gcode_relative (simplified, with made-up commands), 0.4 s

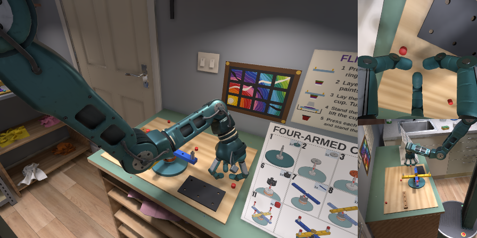R 522 -77 45, -1 0 -100, -28 96 1, 21, tips 0 -19 136, 16 9 137, -16 9 137. Base. Camera 115 -361 547, 51 70 -50, 80 -59 -1

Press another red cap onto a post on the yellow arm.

G91 G1 X0.3 Y-1.6 Z-1.7 A-0.2 B-0.3 C-0.3 S20.9
